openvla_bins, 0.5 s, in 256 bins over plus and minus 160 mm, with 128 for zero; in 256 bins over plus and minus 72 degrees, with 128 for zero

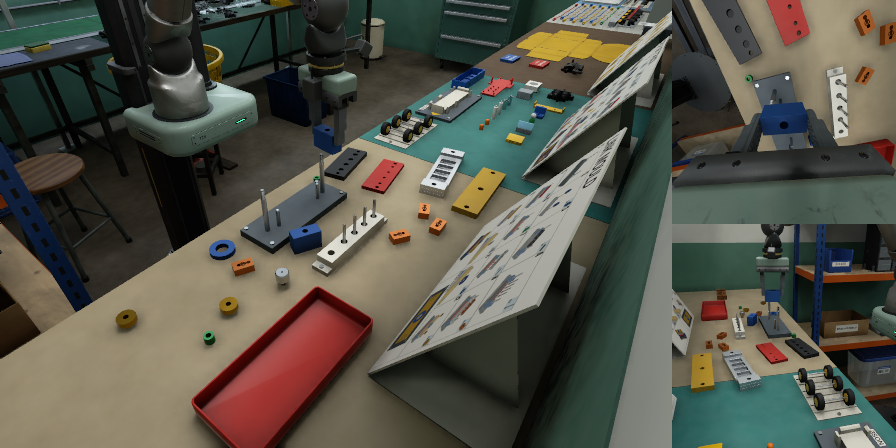R -16 -180 783, 1 79 62, 68 45 -58, 56. Camera 516, 0 -78 -63

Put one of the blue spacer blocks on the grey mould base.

119 127 140 128 117 120 106
